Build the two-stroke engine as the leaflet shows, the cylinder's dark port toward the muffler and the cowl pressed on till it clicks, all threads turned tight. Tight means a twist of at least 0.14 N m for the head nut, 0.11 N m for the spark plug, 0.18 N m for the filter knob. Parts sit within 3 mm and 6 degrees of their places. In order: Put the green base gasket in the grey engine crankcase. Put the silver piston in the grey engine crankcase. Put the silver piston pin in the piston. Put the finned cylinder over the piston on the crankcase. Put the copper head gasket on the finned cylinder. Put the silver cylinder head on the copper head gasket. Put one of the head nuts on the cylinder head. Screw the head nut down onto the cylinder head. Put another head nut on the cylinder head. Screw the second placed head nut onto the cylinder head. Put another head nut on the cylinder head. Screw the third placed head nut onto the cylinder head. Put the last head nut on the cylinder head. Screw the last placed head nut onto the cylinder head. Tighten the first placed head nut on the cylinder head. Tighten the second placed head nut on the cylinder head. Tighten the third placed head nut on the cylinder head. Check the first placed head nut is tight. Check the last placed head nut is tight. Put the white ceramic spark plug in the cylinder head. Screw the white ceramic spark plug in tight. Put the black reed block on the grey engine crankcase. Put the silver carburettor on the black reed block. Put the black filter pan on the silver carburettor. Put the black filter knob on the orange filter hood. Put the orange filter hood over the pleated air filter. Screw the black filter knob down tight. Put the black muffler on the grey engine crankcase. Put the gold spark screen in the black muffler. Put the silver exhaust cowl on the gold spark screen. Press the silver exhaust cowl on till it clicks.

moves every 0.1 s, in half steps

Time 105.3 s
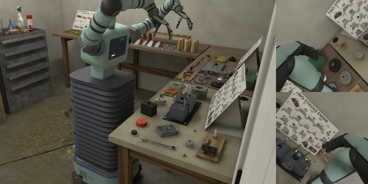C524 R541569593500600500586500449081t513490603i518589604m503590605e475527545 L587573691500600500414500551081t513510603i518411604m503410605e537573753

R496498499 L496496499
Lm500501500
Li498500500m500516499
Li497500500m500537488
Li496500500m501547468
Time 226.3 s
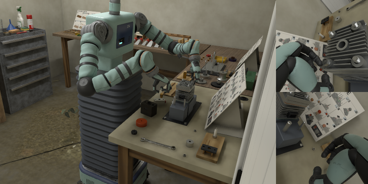C524 R539626528500600500600500496013t514521591i515557592m505537563e450612509 L588628577500600500479500598010t513477590i514444592m505463562e570603669

L461492498t502500501
L462496495
L483498472i501505498
L508498459
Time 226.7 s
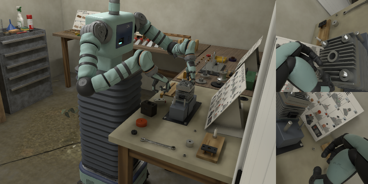C524 R537626528500600500600500496013t514521591i515557592m505537563e450612509 L582628574500600500479500598011t515477591i514444592m505463562e569604666

L525498480
L530498503i500499500
L536496507
L536498513t495499499
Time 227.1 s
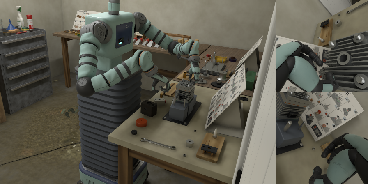C524 R537626528500600500600500496013t514521591i515557592m505537563e450612509 L587627571500600500479500598013t523479592i515444592m505463562e570602663

L521500536t493498498
L501502546t491496497i500501500
L480502523t496498499
L468496501t498499500
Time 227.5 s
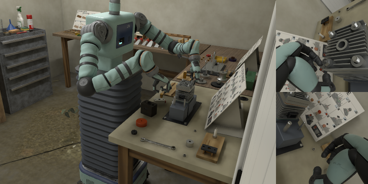C524 R539626528500600500600500496013t514521591i515557592m505537563e450612509 L588628577500600500479500598011t515477590i515444592m505463562e570603669

L461494498500500500500
L460496494e492512493
L483496474t501500500e493504469
L508496461
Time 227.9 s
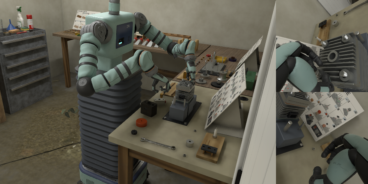C524 R537626528500600500600500496013t514521591i515557592m505537563e450612509 L582628574500600500479500598011t514477590i514444592m505463562e569604666

L523498480
L530500503
L536498507
L538498507t495499501
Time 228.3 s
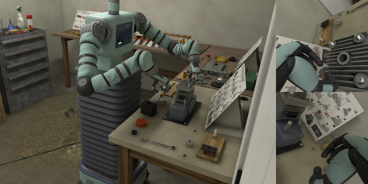C524 R537626528500600500600500496013t514521591i515557592m505537563e450612509 L587627571499600500479500598013t522480591i515444592m505463562e570602663

L526500518t491497500
L513502525
L502502515t495497498
Lt499499499
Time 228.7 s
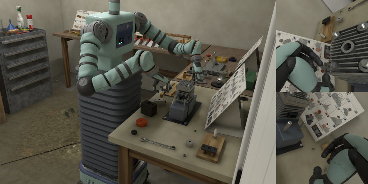C524 R539626527500600500600500496013t514521591i515557592m505537563e450612509 L591628574500600500479500598011t513477591i515444592m505463562e570602666

L493494504t501500500
hold
hold
hold
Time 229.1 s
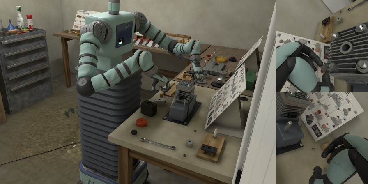C524 R537626528500600500600500496013t514521591i515557592m505537563e450612509 L590628575500600500479500598010t514477591i515444592m505463562e570602666

hold
L501498502
hold
hold
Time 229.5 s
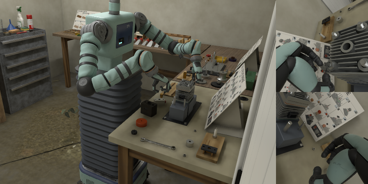C524 R538626528500600500600500496013t514521591i515557592m505537563e450612509 L590628575500600500479500598010t514477591i515444592m505463562e570602666

hold
L493496515
L489496524
L481498513
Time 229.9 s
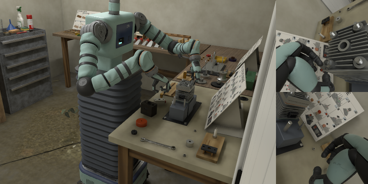C524 R538626528500600500600500496013t514521591i515557592m505537563e450612509 L589628577500600500479500598010t514477591i515444592m505463562e570603669

L473498498
L466498496
L461496497
L477496478i501505498
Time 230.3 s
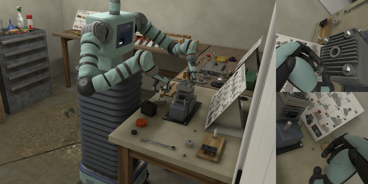C524 R538626527500600500600500496013t514521591i515557592m505537563e450612509 L583628576500600500479500598012t514477591i514442592m505463562e569604669

L502498459
L520498475
L529498501i500500501
L536496507
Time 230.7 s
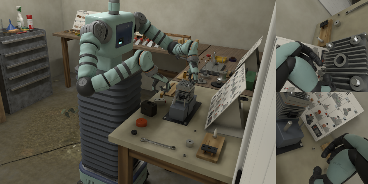C524 R538626527500600500600500496013t514521591i515557592m505537563e450612509 L586628571499600500479500598011t518478591i515445591m505463562e569602664

L539498508
L524500530t492497499
L504504547t489495497
L483502528t495497498
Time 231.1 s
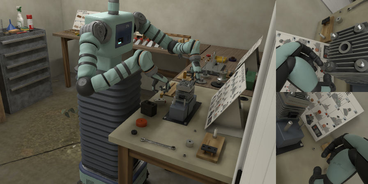C524 R538626528500600500600500496013t514521591i515557592m505537563e450612510 L589628576500600500479500598011t515477591i515444592m505463562e570602668

L472496504t500499500
L463494499i500500499
L459496496e491512495
L476496476i501505498e494508473
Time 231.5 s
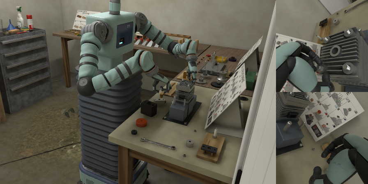C524 R538626527500600500600500496013t514521591i515557592m505537563e450611509 L583628576500600500478500598011t514477591i514442592m505463562e569604669

L502496459
L520500475
L531500501
L536496507
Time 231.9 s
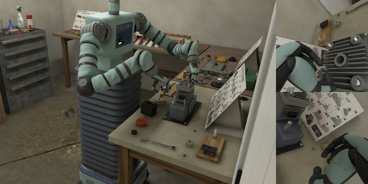C524 R538626527500600500600500496013t514521591i515557592m505537563e450612509 L586628571499600500479500598011t518477591i515444591m505463562e569603663

L539498510t496500500
L524502530t494499499
L506504550t490498499
L488502532t491497498
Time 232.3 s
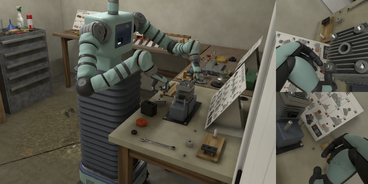C524 R538626527500600500600500496013t514521591i515557592m505537563e450612509 L589628576500600500478500598011t517478591i515444591m505463562e570603668

L475498507t497499500
L463494499
L457494497
L473496477t501500500
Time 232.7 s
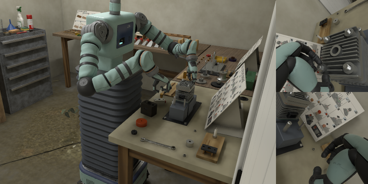C524 R538626527500600500600500496013t514521591i515557592m505537563e450612509 L583628576500600500478500598012t514477590i514442592m505463562e569604669

L502498459i501504499
L523498473i500501500
L531498501
L535498509i500499500
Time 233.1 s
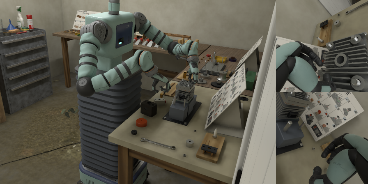C524 R538626527500600500600500496013t514521591i515557592m505537563e450612509 L586628571499600500479500598011t518477590i515445591m505463562e570602664

L539500510t496500500
L524502530t494498500
L506504548t490497499
L487502529t493498499
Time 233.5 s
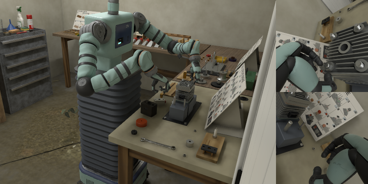C524 R538626527500600500600500496013t514521591i515557592m505537563e450612509 L589628576500600500479500598011t517477591i515444591m505463562e570602668

L474498504t497499500
L461494498t499500500
L459494498i500502500e490512497
L477496478i501506499
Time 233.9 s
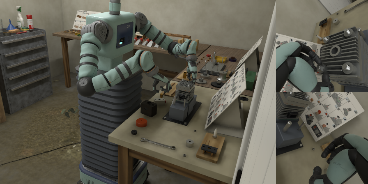C524 R538626527500600500600500496013t514521591i515557592m505537563e450612509 L583628576500600500479500598012t514477590i514442592m505463562e569604669

L502498459
L520500475i500501500
L531498501
L536496507
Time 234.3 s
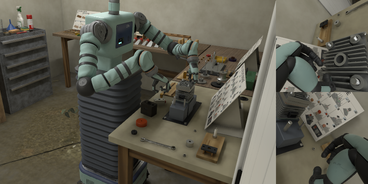C524 R538626527500600500600500496013t514521591i515557592m505537563e450612509 L586628571499600500479500598011t518478590i515445592m505463562e569603664

L538498505
L529500515
L515502526t489495498
L503502518t494496498
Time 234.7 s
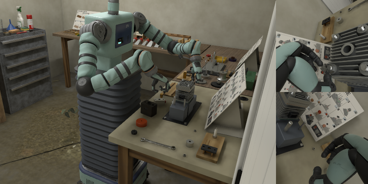C524 R538626528500600500600500496013t514521591i515557592m505537563e450612510 L590628574500600500479500598011t515478591i514445592m505463562e570602666

Lt499499500
hold
hold
hold
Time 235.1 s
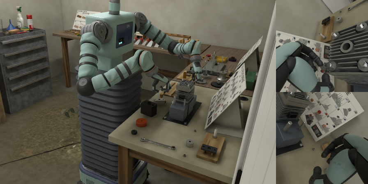C524 R538626528500600500600500496013t514521591i515557592m505537563e450612509 L590628575500600500479500598010t514477591i514445592m505463562e570602666

hold
L501480502
L499460502
L499460502
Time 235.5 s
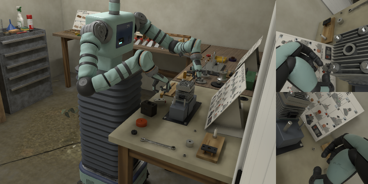C524 R538626528500600500600500496013t514521591i515557592m505537563e450612509 L590624575500600500479500598010t514477591i514445592m505463562e571600666

L498468501
L498480501
hold
hold
R499496502 L499496504
